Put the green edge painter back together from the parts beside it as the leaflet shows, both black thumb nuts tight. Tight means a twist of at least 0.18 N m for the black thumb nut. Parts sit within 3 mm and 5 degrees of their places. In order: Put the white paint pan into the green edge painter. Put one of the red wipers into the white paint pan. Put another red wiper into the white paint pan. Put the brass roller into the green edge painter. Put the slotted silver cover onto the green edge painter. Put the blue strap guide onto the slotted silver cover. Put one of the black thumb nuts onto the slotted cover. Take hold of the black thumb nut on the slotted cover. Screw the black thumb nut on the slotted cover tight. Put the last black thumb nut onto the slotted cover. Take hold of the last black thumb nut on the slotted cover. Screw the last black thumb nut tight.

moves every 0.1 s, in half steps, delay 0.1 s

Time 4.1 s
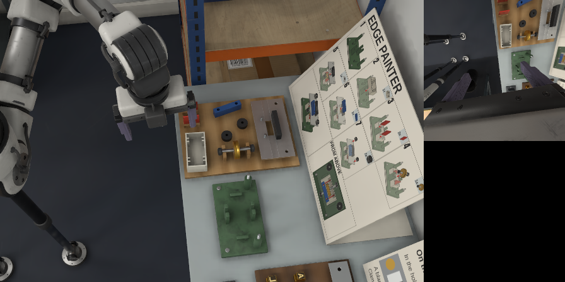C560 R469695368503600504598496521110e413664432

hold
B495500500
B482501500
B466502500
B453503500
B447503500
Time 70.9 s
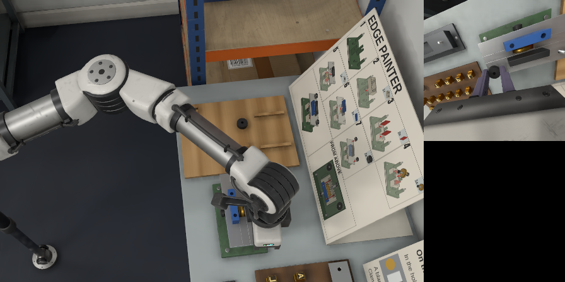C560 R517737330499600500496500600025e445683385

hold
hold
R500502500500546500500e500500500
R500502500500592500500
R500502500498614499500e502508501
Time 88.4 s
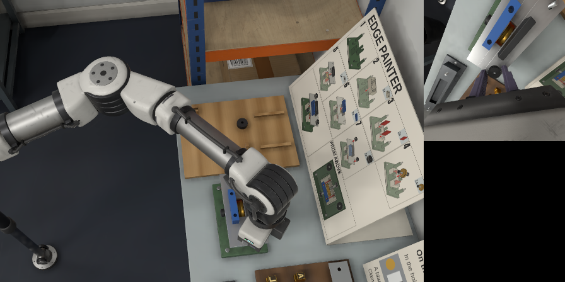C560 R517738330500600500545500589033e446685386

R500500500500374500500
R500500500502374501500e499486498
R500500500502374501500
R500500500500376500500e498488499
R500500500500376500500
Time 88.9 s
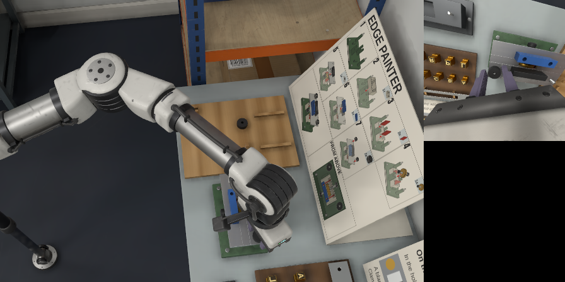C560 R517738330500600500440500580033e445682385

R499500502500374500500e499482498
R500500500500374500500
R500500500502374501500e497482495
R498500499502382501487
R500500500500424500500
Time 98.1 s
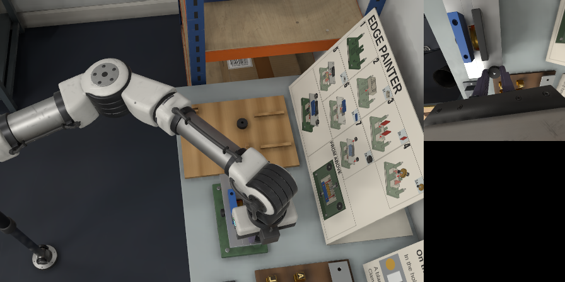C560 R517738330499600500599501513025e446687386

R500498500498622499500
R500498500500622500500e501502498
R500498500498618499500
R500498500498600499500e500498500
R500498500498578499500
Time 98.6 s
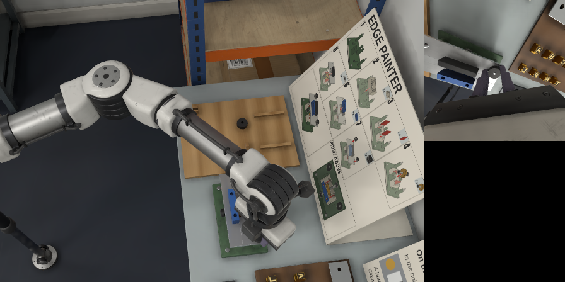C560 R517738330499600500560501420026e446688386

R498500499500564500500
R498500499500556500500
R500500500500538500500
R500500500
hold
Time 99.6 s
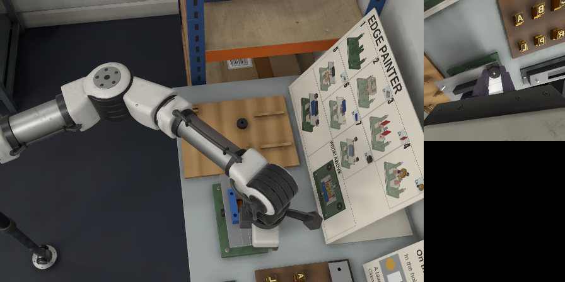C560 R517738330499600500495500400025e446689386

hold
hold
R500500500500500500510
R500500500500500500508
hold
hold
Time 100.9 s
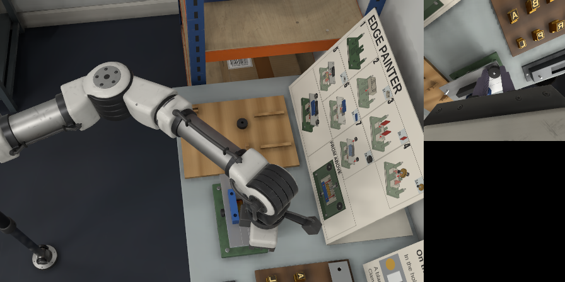C560 R517738330499600501489500401025e446689386

hold
R500500500500512500500
R500500500500532500500
R500500500500538500500
R500500500500524500500
hold
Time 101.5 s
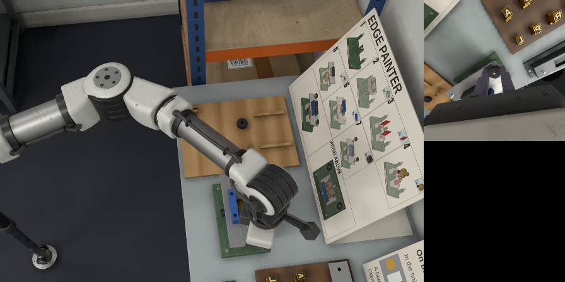C560 R517738330499600501473501404025e446689386

hold
R500500500500524500500e498494501
R500500500498542499500
R500500500500534500500
R500500500500514500500
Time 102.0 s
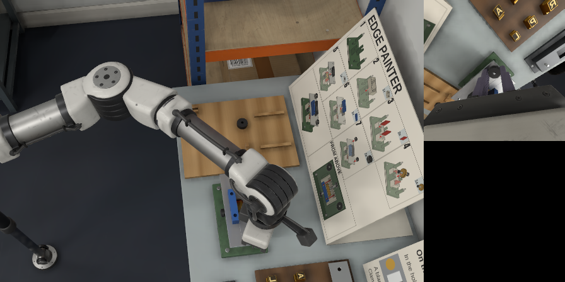C560 R517738330500600500458500409025e446689386

hold
hold
R500500500500502500510
R500500500500502500508
hold
hold
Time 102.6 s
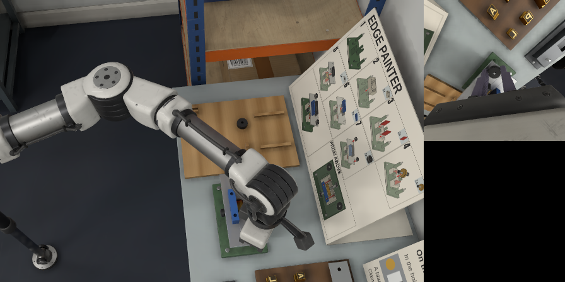C560 R517738330500600501452500412034e446689386

hold
hold
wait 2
R500484500
R499466502500496500500
R498442514500480500500
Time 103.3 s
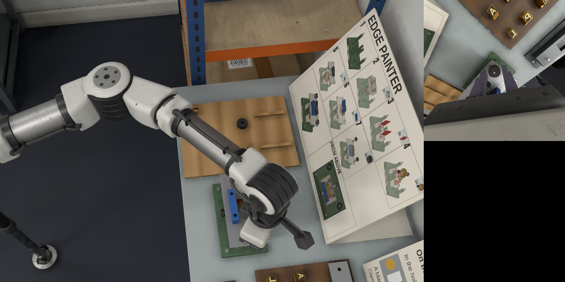C560 R517736330500600501452500412033e446689386

R498434529500458500500e489462511
R496456551500428500500e485470525
R494492565500404500500e476488541
R494516573500392500500e474504547
R496520576500390500500e475504545
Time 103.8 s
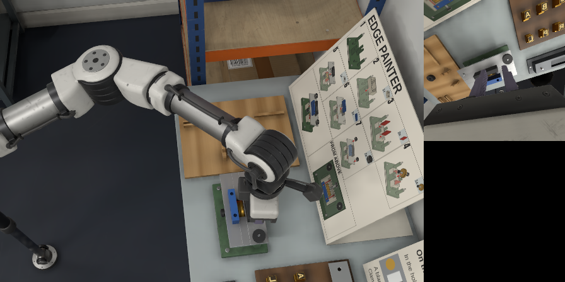C560 R516727341500600500506500400033e443683390

R494520575502390501500e474504542
R494520575502388501500e472506542
R494520573500388500500e472506540
R494522573500390500509e473504536
R494520575499390502500e472500534
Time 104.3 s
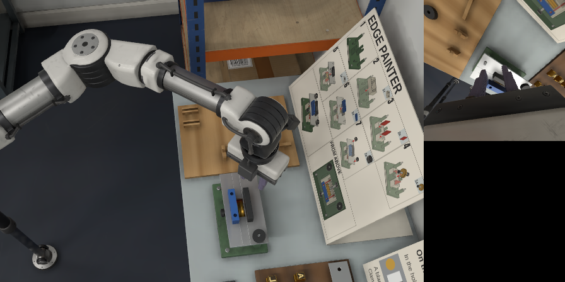C560 R514732360500600500587500450033e436684402

R496520576500390500500
R496518576502390501500
R494522575501390502500e476506527
R494520575500390500500e474502528
R494520575500390500500e474502526
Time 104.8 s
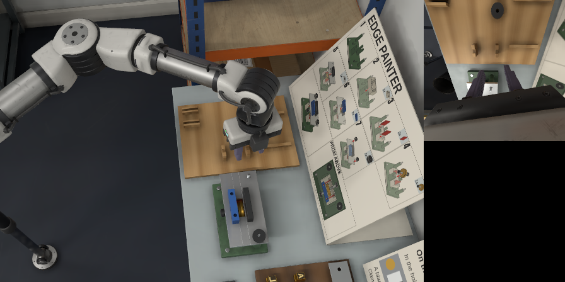C560 R513737380499600500590501544042e429685410

R494520575500390500500e477504523
R494522575501390502500e478504519
R494520573502392501500e478506519
R496518567500400500500e486506515
R495518555500422500500e489504511
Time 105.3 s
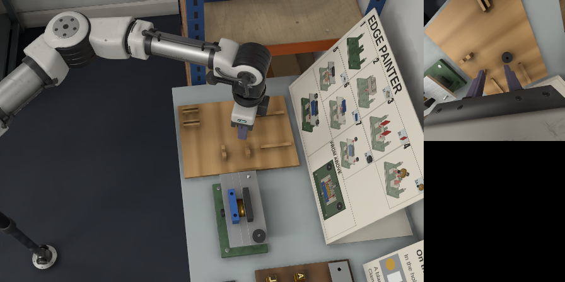C560 R512742399500600500515500599042e423686416

R498516537500444500500
R498514520500468500500
R499512510500486500500
R499508504
hold
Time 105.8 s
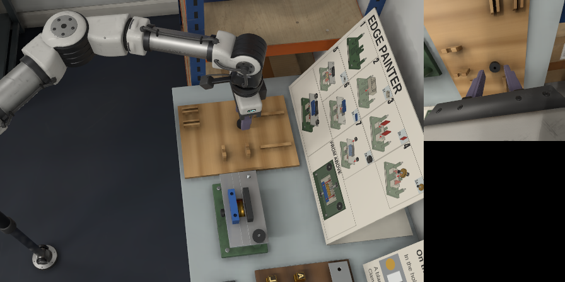C560 R511746406500600499480501598042e421688417

hold
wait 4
R502510501
R502520501
R502528501
R500528500
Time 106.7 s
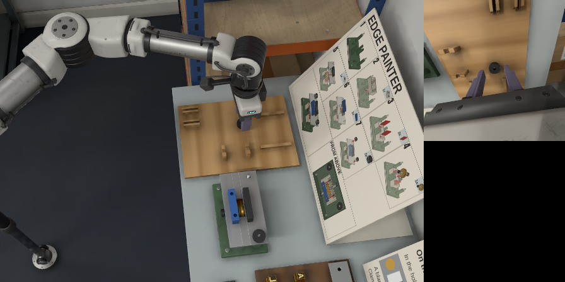C560 R511748406500600500480500598042e421689418

R501522498
R500512500
R500504500
hold
R500500500502500501473
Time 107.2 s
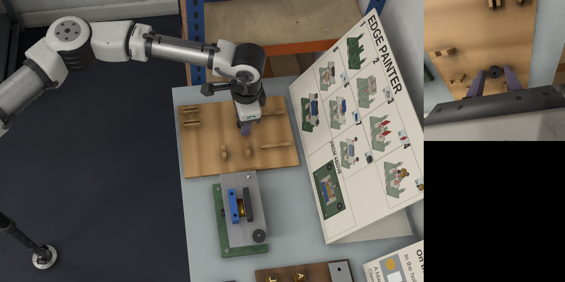C560 R511753406500600500480500598042e421692418

hold
R500500500500500500500
hold
hold
hold
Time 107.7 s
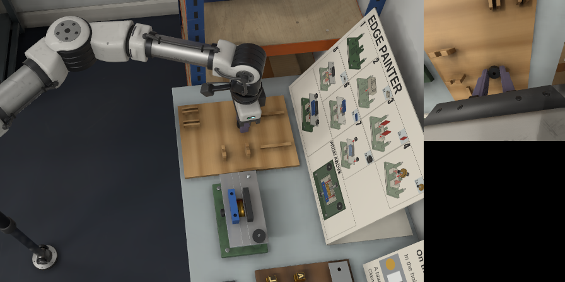C560 R511753406500600500480500598025e421692418

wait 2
R500486500
R501470496
R503452474e504470493
R504444447e510462486
R506448421
R507456407
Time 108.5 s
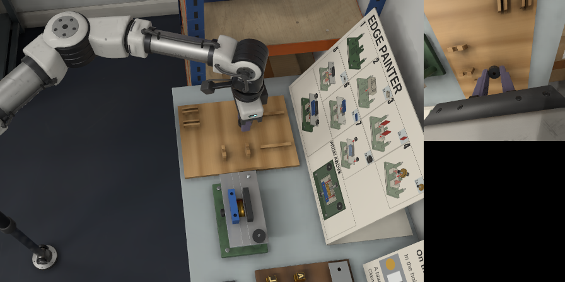C560 R512744401500600500480500598025e422687416

R509460401
R509460401e530478467
R508462403e531476463
R507466408e531480463
R505476429e525488470
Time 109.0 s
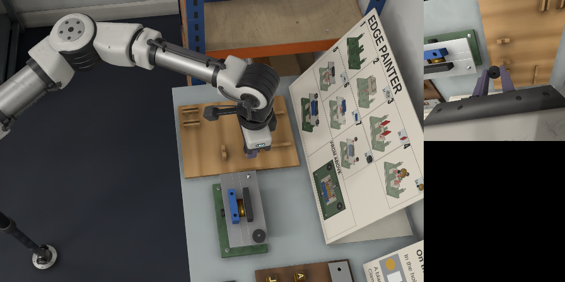C560 R514733376500600500480500598025e429681409

R504488449e516494480
R504498472e510494486
R502504486e504500495
hold
hold
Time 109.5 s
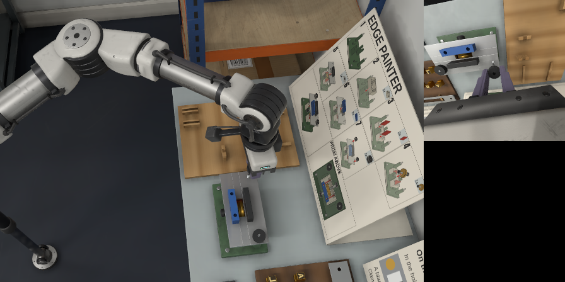C560 R515730364500600500480500598025e433679404

hold
hold
R500502500
hold
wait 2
R494508498
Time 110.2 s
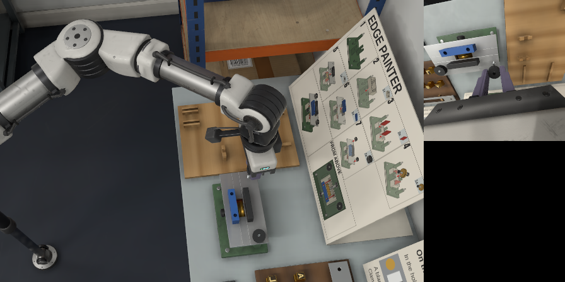C560 R515731364500600500480500598025e433680404

R488516497
R490520499
R494520500
R498518499
R500516500
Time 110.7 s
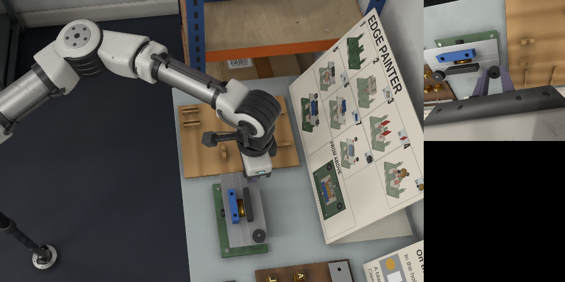C560 R513735364500600500480500598025e432681405

R500512500
R500510500
hold
hold
R500502500500544500500e502500499
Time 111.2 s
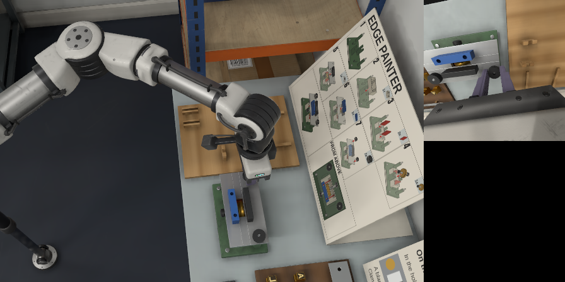C560 R513737364500600500480500598025e432683406

R500502500500590500500
R500502500500614500500e502510501
R500502500500616500500
R500502500500616500500e502504499
R502502501500616500500
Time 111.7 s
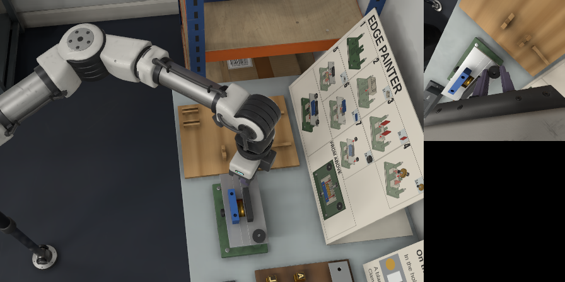C560 R513737364500600500557500582025e433685406

R502502501500616500500
R502502501498616499500e502508501
R502502501498616499500
R501502502500616500500e502502499
R501502502500616500500
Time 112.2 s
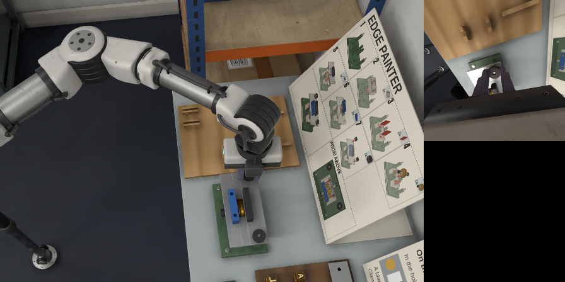C560 R513737364500600500600500494025e433686406

R501502502500616500500
R502502501500616500500e502504499
R504500501500616500500
R504500501500616500500e502504499
R504500501500616500500
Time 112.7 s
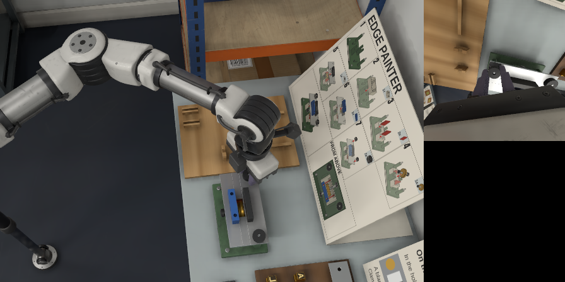C560 R512737364500600501547501412025e433688406

R504500501498616499500e500502500
R504500501498608499510
R504500501500570500508
R504500501500528500500
hold
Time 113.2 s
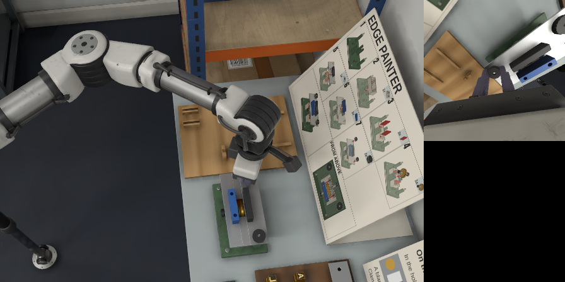C560 R512738364499600501467501406025e433689406

hold
R500500500
hold
hold
hold
R500500500500452500500e498494501
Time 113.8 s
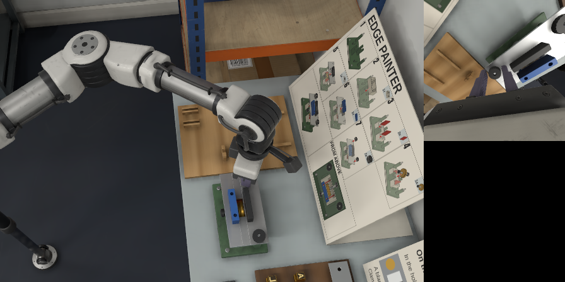C560 R513738364499600501467501406033e433689406

R500500500500402500500
R500500500500376500500e498494501
R500502500502376501500
R500500500502376501500e498490499
R501500498500374500500
